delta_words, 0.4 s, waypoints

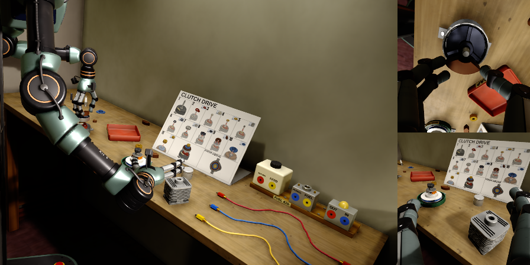R -50 462 966, 15 7 99, 98 -14 -13, 126, tips 0 -75 146, 12 74 147, -12 74 147. L -420 490 1443, 0 100 0, 45 0 89, 46, tips 0 33 145, 12 -34 147, -12 -28 146. Base. Camera 599, 6 33 94, 99 -17 0

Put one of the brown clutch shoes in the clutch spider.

R near 1 tipaway 0 L left 1 down 9 tipaway 0 close 15t500496499i500507499m500500500 B500500500
